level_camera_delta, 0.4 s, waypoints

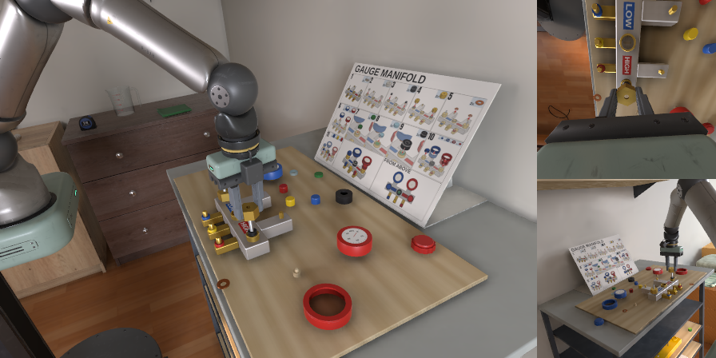R -74 330 522, -3 100 7, 86 0 51, 31. Camera 439, -5 46 88, 99 11 0

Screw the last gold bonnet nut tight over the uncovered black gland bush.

R500511500500500500490
